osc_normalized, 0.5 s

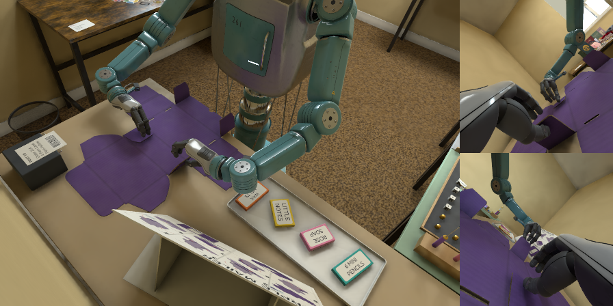R 536 -67 36, 12 66 -74, 14 73 67, 21, tips 16 29 124, 21 65 125, 4 65 125. L 537 121 69, 10 -62 -78, -13 77 -63, 23, tips 15 -27 125, 21 -65 125, 4 -65 125. Base. Camera 924 574 790, -52 -39 -76, -66 74 8

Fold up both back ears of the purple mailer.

[0.000, 0.000, 0.000, 0.000, 0.000, 0.000, 0.26, -0.005, -0.007, 0.005, 0.000, 0.000, 0.000, 0.000, 0.000, 0.000, -0.004, -0.317, -0.007, -0.058, -0.008, 0.000, 0.56, 0.002, -0.007, -0.002, 0.000, 0.000, 0.000, 0.000, 0.000, 0.000, 0.000, 0.000, 0.000]
